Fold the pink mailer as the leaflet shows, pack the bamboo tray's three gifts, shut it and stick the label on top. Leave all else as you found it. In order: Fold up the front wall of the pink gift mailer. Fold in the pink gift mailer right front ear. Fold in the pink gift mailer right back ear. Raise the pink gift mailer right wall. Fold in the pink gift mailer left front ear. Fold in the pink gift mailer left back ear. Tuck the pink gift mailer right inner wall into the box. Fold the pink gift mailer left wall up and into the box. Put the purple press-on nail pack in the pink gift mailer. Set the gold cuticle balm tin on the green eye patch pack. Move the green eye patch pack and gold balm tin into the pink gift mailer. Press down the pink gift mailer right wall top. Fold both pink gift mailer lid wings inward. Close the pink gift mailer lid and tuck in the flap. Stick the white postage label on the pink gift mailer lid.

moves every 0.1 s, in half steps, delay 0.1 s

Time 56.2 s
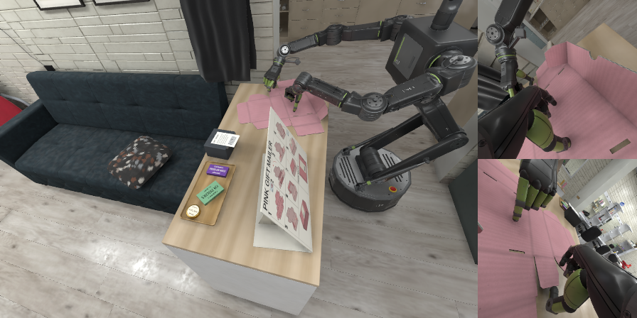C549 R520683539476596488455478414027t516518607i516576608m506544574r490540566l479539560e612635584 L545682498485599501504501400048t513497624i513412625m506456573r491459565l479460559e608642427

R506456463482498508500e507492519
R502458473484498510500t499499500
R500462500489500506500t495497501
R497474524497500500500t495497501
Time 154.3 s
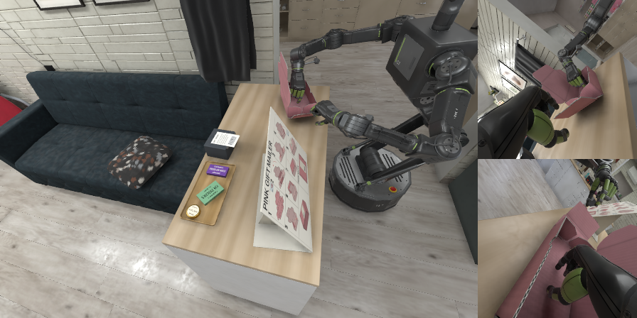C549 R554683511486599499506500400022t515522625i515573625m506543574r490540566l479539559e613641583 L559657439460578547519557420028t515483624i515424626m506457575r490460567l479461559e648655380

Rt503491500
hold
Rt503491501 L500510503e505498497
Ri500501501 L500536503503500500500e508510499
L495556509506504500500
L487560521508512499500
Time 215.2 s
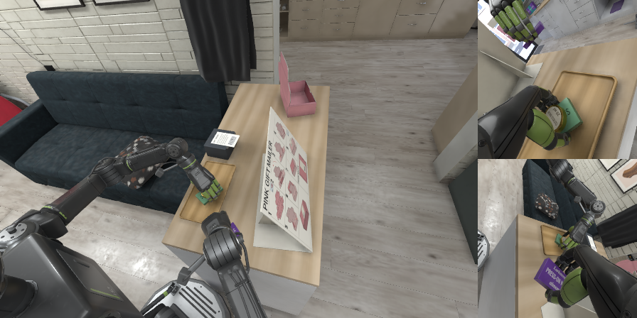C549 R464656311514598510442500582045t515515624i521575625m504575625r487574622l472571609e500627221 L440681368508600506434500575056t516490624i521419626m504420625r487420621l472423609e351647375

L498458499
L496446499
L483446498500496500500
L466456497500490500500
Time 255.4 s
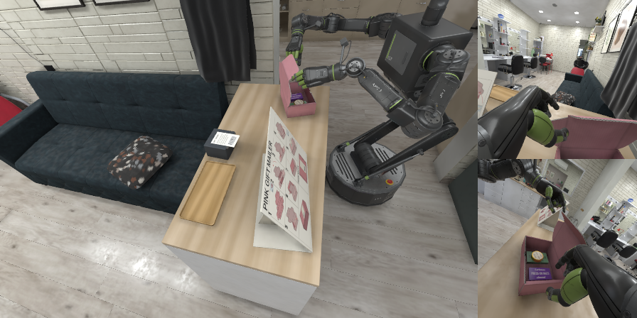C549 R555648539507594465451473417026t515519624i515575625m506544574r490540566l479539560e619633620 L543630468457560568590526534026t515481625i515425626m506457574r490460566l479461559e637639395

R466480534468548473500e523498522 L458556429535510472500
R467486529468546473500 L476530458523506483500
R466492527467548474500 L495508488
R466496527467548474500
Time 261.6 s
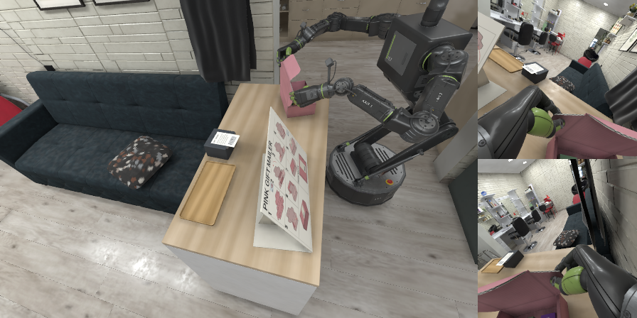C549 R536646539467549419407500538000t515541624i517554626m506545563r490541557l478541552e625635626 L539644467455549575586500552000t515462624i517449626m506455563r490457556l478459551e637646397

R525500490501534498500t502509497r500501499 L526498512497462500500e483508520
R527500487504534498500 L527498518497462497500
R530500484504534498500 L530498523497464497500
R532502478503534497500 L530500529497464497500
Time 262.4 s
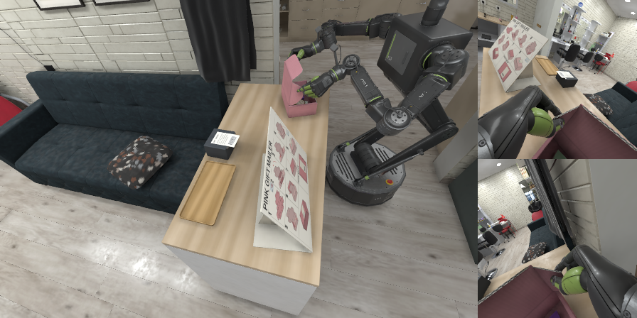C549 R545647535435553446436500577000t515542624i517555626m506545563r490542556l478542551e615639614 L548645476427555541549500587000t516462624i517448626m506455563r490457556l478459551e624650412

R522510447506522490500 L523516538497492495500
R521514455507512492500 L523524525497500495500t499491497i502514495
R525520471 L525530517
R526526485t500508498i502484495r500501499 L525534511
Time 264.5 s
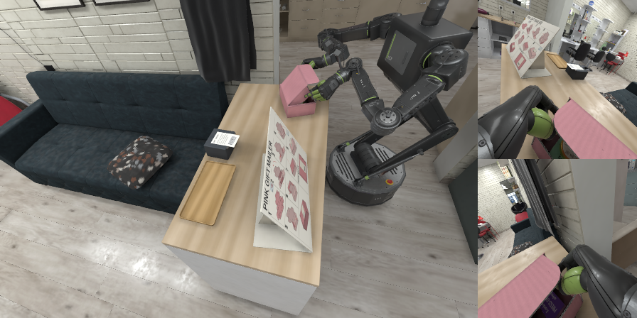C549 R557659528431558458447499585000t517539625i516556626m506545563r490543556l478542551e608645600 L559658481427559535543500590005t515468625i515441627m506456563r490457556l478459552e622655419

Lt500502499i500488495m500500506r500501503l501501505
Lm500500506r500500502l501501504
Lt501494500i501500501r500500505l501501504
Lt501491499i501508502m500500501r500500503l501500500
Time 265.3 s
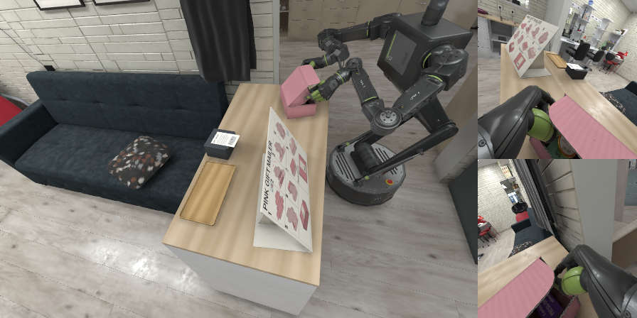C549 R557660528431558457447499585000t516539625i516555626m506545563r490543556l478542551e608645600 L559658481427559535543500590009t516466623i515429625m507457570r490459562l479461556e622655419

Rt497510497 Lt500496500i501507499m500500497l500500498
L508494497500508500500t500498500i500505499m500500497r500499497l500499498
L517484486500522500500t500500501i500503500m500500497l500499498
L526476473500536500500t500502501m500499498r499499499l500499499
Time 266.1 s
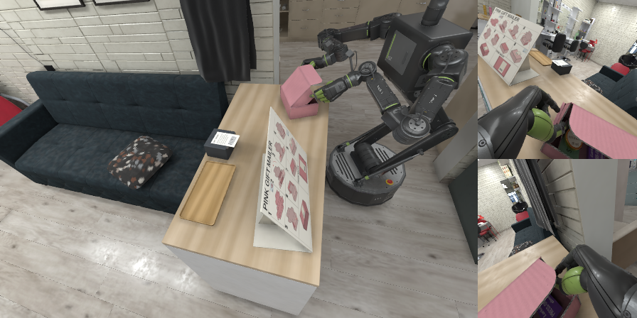C549 R557660527431558457447499585000t515539625i516555626m506545563r490543556l478542551e608645600 L566652475444560557572500570013t515472624i515431626m507457570r490460564l478461558e637649398

L510442501465544486500m500500502
L500440524453536484500m500500502
L494442537448530484500m500500502
L487450555448528484500
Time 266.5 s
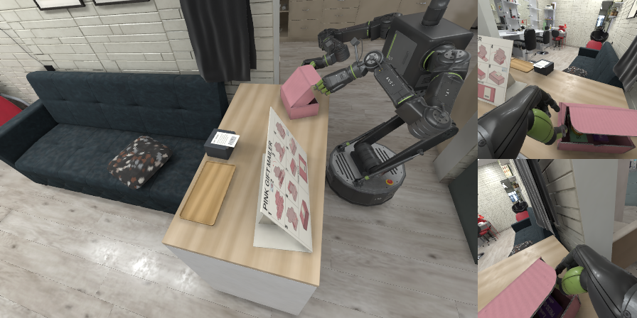C549 R557660527431559457447499585000t515539625i516555626m506545563r490543556l478542551e608645600 L569639475474582552592506538017t515475625i515431625m507457573r490460566l478461560e633631398

L476462574448526484500
L465476589452522485500
L459486599459520489500e433440620
L456494602464518490500e447446629
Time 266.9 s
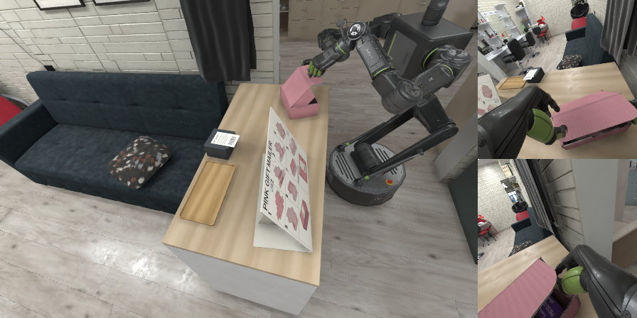C549 R557660527431559457447500585000t515539625i516554626m506545563r490543556l478542551e608645600 L563633490493597522598504518017t515475625i515431625m507457574r490460566l478461560e615617422

L454496603465518491500e460452635
L463496579473514495500
L484498537
L499498504499500502500
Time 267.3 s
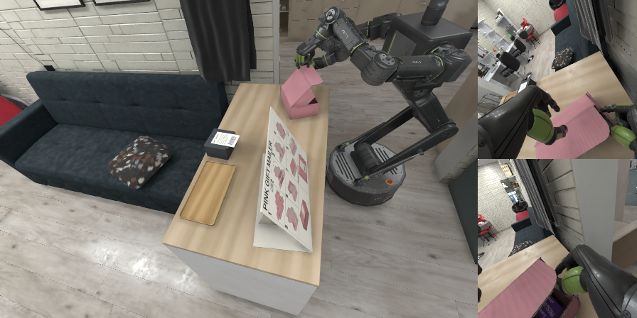C549 R557660528431558457446500584000t515539625i516554626m506545563r490543556l478542551e608645600 L555633509501600499600499506017t515475625i515431625m507457574r490460566l478461560e609609444

hold
hold
L501500498
hold
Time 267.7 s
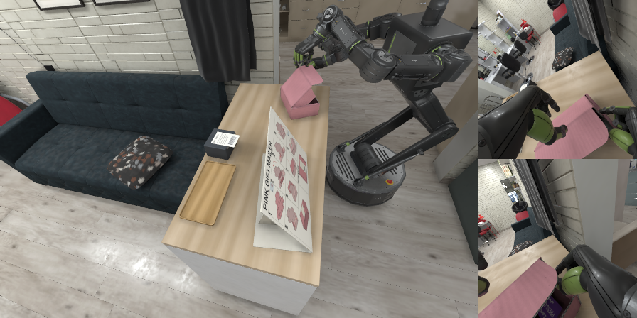C549 R557660528431559457447500585000t515539625i516554626m506545563r490543556l478542551e608645600 L555633508500600499600500506017t515475625i515431625m507457574r490460566l478461560e609609444

L500500497
hold
hold
L501498498
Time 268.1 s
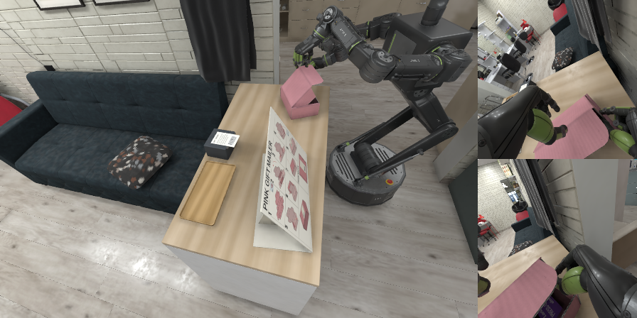C549 R557660528431558457447500585000t515539625i516554626m506545563r490543556l478542551e608645600 L554633508500600500600500506017t515475625i515431625m507457574r490460566l478461560e609609443

hold
L504502498t501506500i500494500
L514516496500494500500
L523530491500486500500t500505500
L521530491
L514524496500496500500
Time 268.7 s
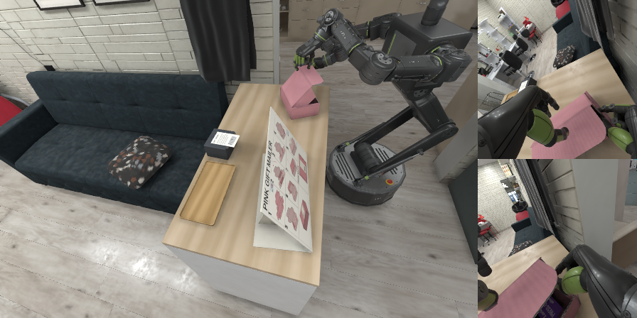C549 R557660528431558457447500584000t515539625i516554626m506545563r490543556l478542551e608645600 L557638507500600500599500512025t515481625i515425625m507457574r490460566l478461560e609612442

L508518499
L508516499
L507510498
Rt500510496
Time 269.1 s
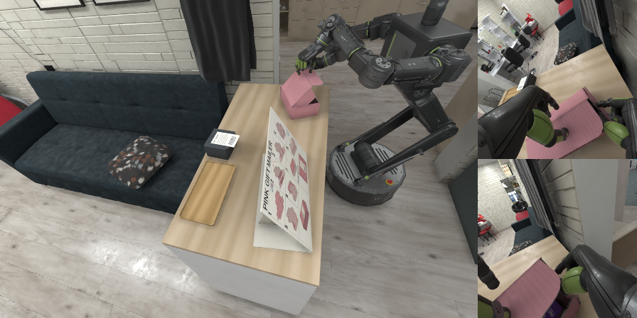C549 R558660528432559457446500584000t515539625i516554626m506545563r490543556l478542551e608646600 L559642507500600500599500513025t515481625i515425625m507457574r490460566l478461560e608614441

hold
hold
Rt500508498i502490497 Lt500501499
Rt500503499i501497499
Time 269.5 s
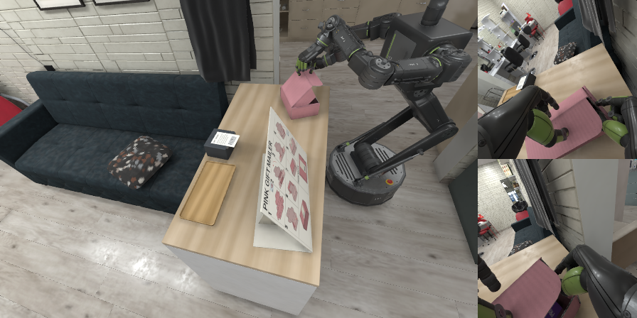C549 R557660528432559457447500584000t515539624i516554626m506545563r490543556l478542551e608646600 L559642507500600500599500513025t515481625i515425625m507457574r490460566l478461560e608614441

Rt500499500i500501500
Rt499497500i499503500 Lt500501500
Rt499495500i499505500
Rt499485500i498516499m500499505r500498504l500499502 Lt500501501
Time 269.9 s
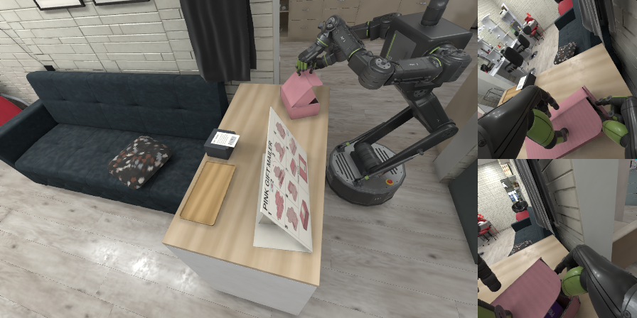C549 R557660527432559457446500584000t515537625i516556626m506545563r490543556l478542551e608646600 L559642507500600500599500513026t515482624i515425625m507457574r490460566l478461560e608614441

Rt500488500i499514499m500499504r500499503l500498505
Rt500492500i499509500m500499508r500498507l500499504
Ri500501500r500499504
Rm500501504l501500502
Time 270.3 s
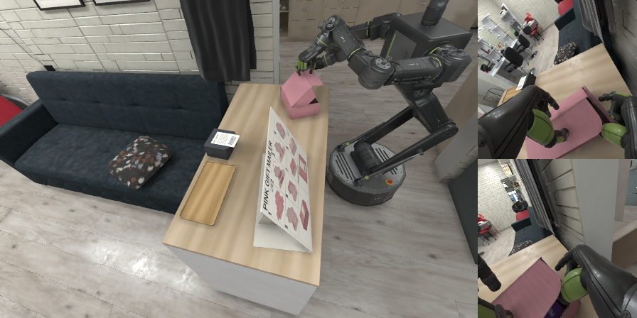C549 R557660527432559457446500584017t515524625i515570626m506543570r490540562l478540556e608646600 L559642507500600500599500513026t515482624i515425625m507457574r490460566l478461560e608614441

Rm500500502r500500502
Rt500501500m500500502r500500502l500500502
Rm500500502r500500502l500500502
Rm500500502r500500502
R504496501500498500500r500500502
R512488510500486500500l500499501e515484537 Lt501500500
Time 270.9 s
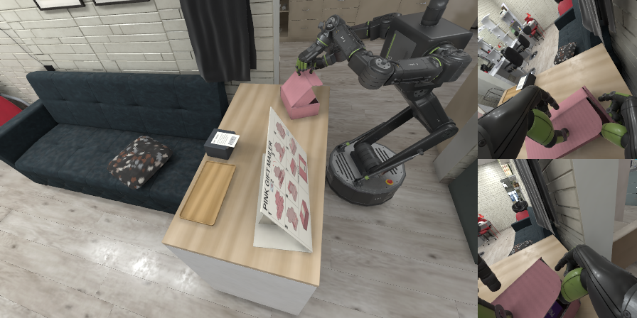C549 R557660527432559457446500584016t515525625i515569625m506543573r490540565l478540558e608646600 L559642507500600500599500513026t515482624i515425625m507457574r490460566l478461560e608614441

R521478521500470500500 Lt500499500
R525476529500464500500
R522478532500464500500l501500500
R519478533500464500500
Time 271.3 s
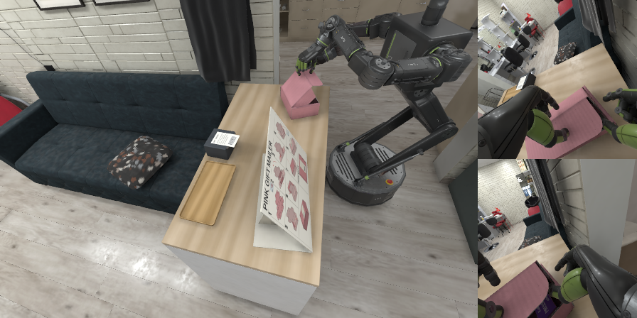C549 R562656532443559443430500571016t515525625i515569625m506543574r490540566l478539559e618641617 L559642507500600500599500513026t515482624i515425625m507457574r490460566l478461560e608614441

R518478531500462500500
R516480530500462500500
R516480527500466500500
R511486518499478502500
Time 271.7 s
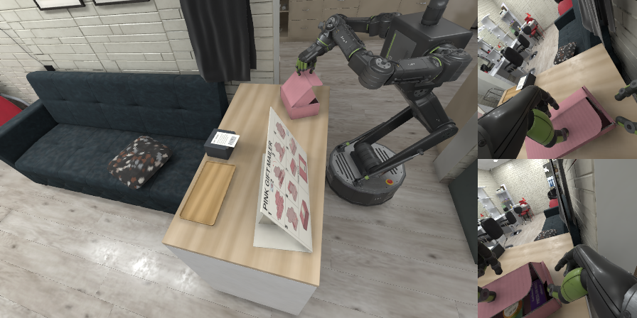C549 R565653538458559431414500552016t515525625i515569625m506543574r490540566l479539559e630636630 L559642507500600500599500513026t515482624i515425625m507457574r490460566l478461560e608614441

hold
hold
hold
hold
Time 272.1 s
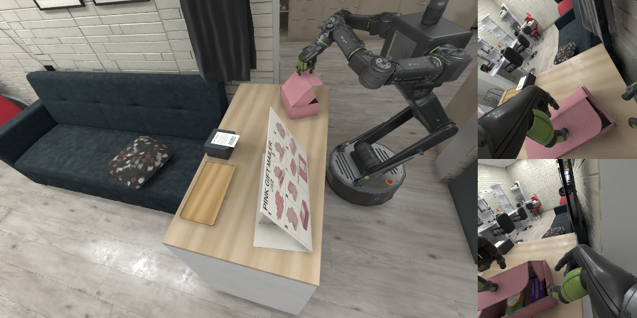C549 R567651540465558427410500543016t515525625i515569625m506543574r490540566l479539559e636634634 L559642507500600500599500513026t515482625i515425625m507457574r490460566l478461560e608614441

hold
R467500498515478505500t500488500i500511500
R433504501531456511500t500484500i500515500e485482493
R421504500534446513500e472476484
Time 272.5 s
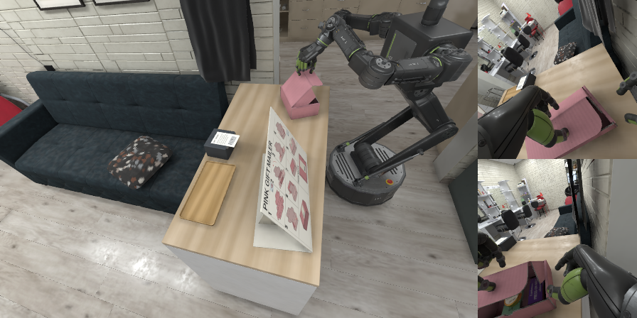C549 R562652540472563428406495532025t515519625i515575626m506543574r490540566l479539559e636634634 L559642507500600500599500513026t515481625i515425625m507457574r490460566l478461560e608614441

R423504497534446513500e460470476 L501500498
R431508491532448515500e452470469
R439510485532450515500e444482457
R446514477532450515500e440496448
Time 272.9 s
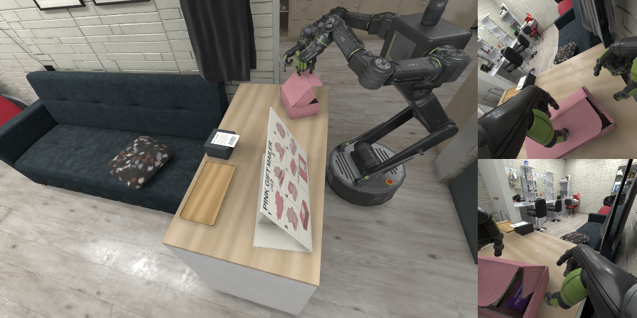C549 R545656539495580440403482485040t515509625i515584625m506543574r490540566l479539559e625627626 L559642507500600499599500513026t515482625i515425625m507457574r490460566l478461560e609615441

R452520469534448516500e436500439
R458524463535446514500
R462524462535446514500
R466524460532448515500
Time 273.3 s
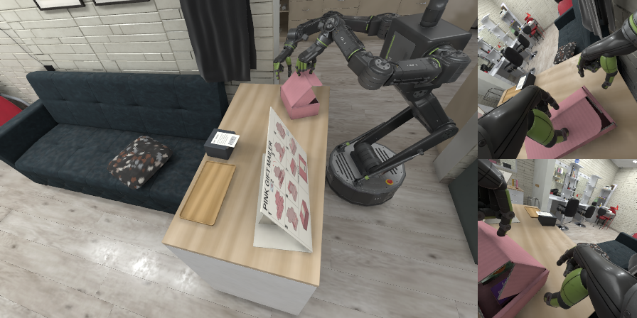C549 R535662533506593463420482443040t515509625i515584625m506543574r490540566l479539559e611628611 L559642507500600500599500513026t515481624i515425625m507457574r490460566l478461560e609615441

R470530461531454513500
R488532465519470509500
R506536471 Lt501500499
R515536476
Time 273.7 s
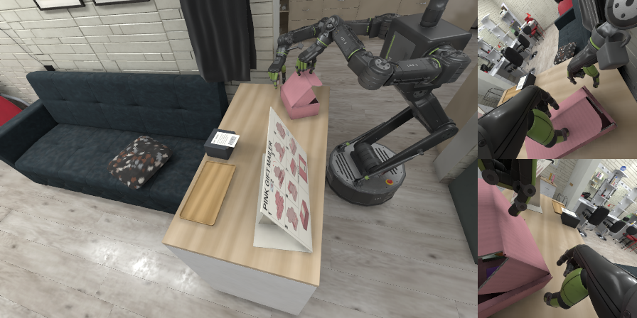C549 R532670526508597478436488424040t515509625i515584625m506543574r490540566l479539559e604631599 L559642507500600500599500513026t516481624i515425625m507457574r490460566l478461560e609615441

R520532477 Lt500500499
R522518487
R524506497
R517498499 Lt500499501
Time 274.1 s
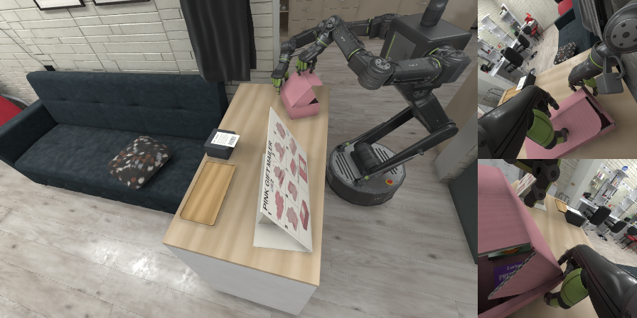C549 R536674523507597477436487424040t515509625i515584625m506543574r490540566l479539559e605633600 L559642507500600500599500513027t515482623i515425625m507457574r490460566l478461560e609615441

hold
Lt500498501
Rm500500501
hold
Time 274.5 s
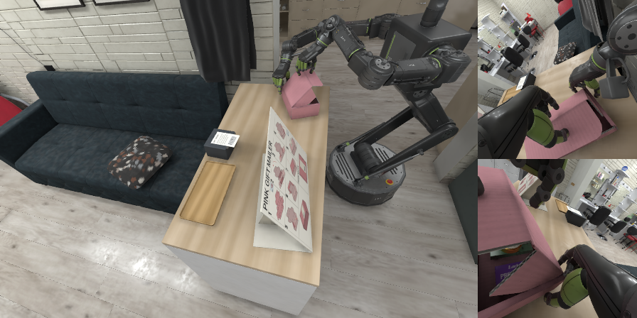C549 R537674523507597477436487424040t515509625i515584625m506543574r490540566l479539559e606633601 L559642507500600500599500513027t515482625i515425625m507457574r490460566l478461560e609615441

Rm500501501
R504498498 Lt500498500
R505496497
R508492497
R515492495502502501500e505486510
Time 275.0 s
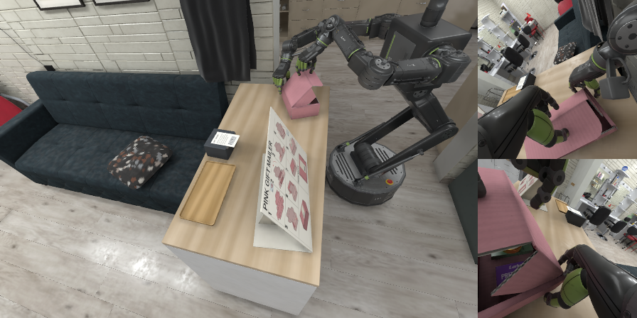C549 R537674523507597477436487424040t515509625i515584625m506544574r490540566l479539559e606633601 L559642507500600500599500513027t515482625i515425625m507457574r490460566l478461560e609615441

R518494494
R514496496500502500500m500499500 Lt501497499
hold
hold
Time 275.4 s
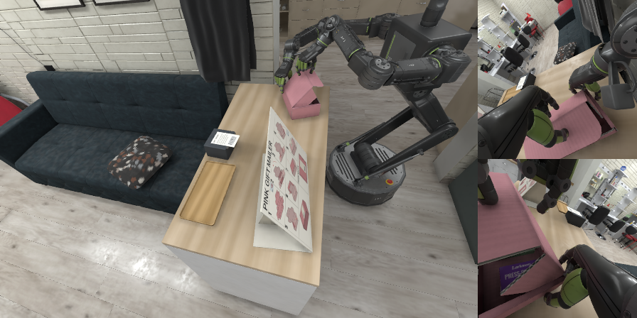C549 R540673522507597477435487425040t515509625i515584625m506544575r490540566l479539559e607631603 L559642507500600499599500513026t514482624i515425625m507457574r490460566l478461560e609615441

hold
L505510494t501498500
L508522491502502501500
L506526490e502510483
L505526488e500512487
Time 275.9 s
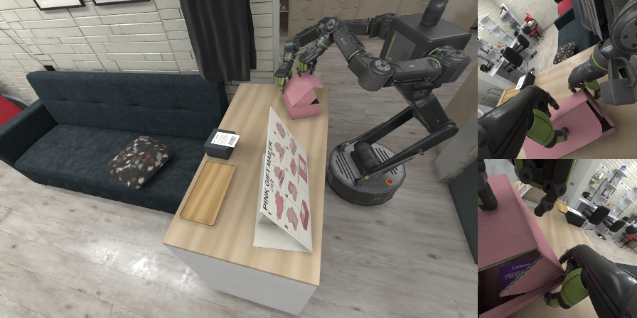C549 R540673522507597478435487425040t515509625i515584625m506543575r490540566l479539559e607631603 L560644507500600500599500512026t516481624i515425625m507457574r490460566l478461560e609616440

Rm500500499 L498528490e501514490
R501500498 L491528495t499499500e498518499
L491526498499500504500e498518499
L496528499499502507500e501514493
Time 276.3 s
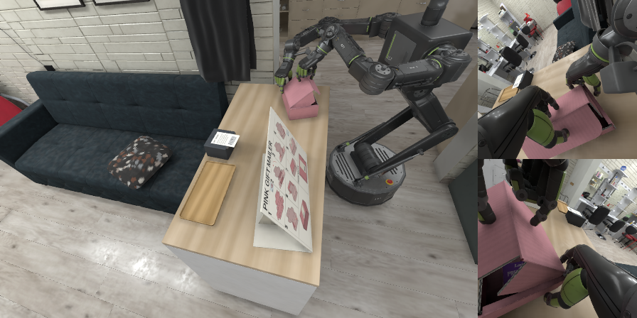C549 R540673522507597478435487425041t515509625i515586625m506543574r490540566l479539559e607630603 L559650505500600500599500512028t515484624i515425625m507457574r490460566l478461560e609620438

Ri501498500m500500501 L503528500498500514500t501495500e502518489
L510528498499500520500t502493500
Ri501497500 L513528498499500526500t502491500
L514530499498500530500t503490500
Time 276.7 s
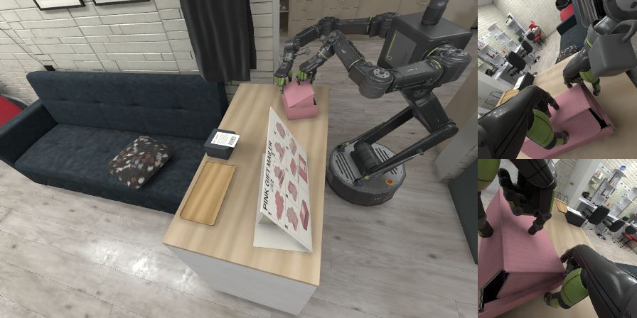C549 R540673522506597478435487425041t515509625i514587625m506543574r490540566l479539559e607630603 L560656506489599499599511511031t513486624i515425625m507457574r490460566l478461560e609623435

Ri502496500 L516526500498500530500t502494500
Ri502495501 L517524502498500527500t502492499i500505499m500500499r500500499l501500499
L510516501499498520500t502491499i500507499m500500497r500500497l501500497
Ri502494501
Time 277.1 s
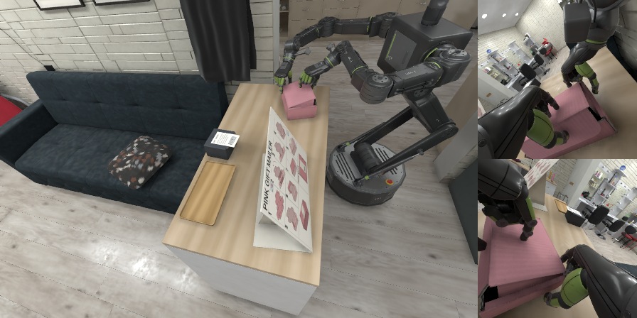C549 R539673522506597478435487425041t515509625i514587625m506543575r490540566l479539559e607630603 L562661506471596496595529511029t513485625i515425625m507457574r490460566l479461560e609626434

L501502498t503492499m500500497r500500497l500500497
Ri503494500 L501502498500500500500i501503500m500500497r500500497l500500498
Ri503493500 Lm500500497l500500498
L501494498m500500497r500499498l500499498
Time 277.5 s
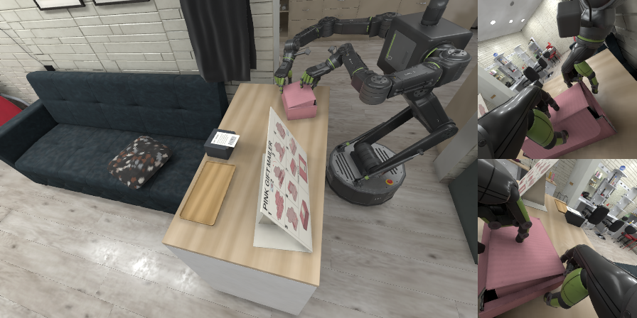C549 R539673522506597478435487425041t515509625i515586626m506543575r490540566l479539559e607630603 L562662506468595496594532511028t513485624i515428625m507457569r490460561l479461556e609627434

L501488498m500499498
Ri502494500 L500484500m500499498r499499498l500499498
L500484500
Ri502494500 L497482500t503495500i499500500r500499499
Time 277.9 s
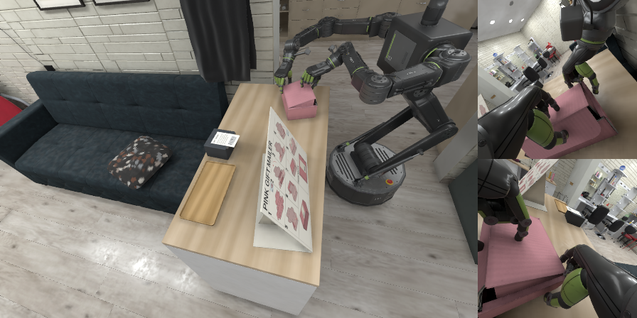C549 R539673522506597478435487426040t515509625i515585625m506543575r490540566l479539559e607630603 L563660506468595496594532511027t513484624i516429625m507456566r490459559l479460554e609626434

Ri502494500 L493480499t502496500e502486501
L493480499t502497500i500497500m500500502r500500501l500500501e500486500
L493482499i500495500m499500506r500501504l500501504e500490500
Lt503494500e500496500
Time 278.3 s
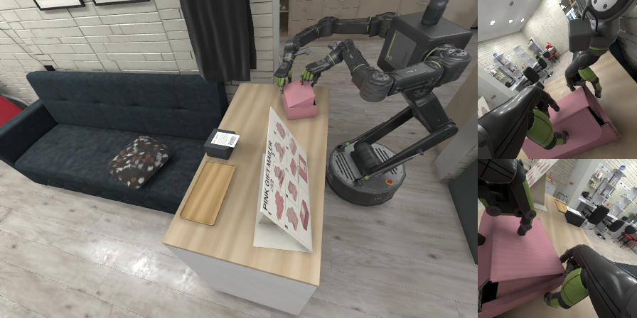C549 R539673522506597478435487426040t515509625i515585625m506543575r490540566l479539559e607630603 L562657506468595496594532511029t513486624i515429625m507456566r490458559l478459553e609624434

Lt504493500m500500506
Lt504491500r500500502l500500502
R501498498500500500500 L501498498500500500500t505490500m500500502r500500502
Ri501494500 Lr500500502l501500502
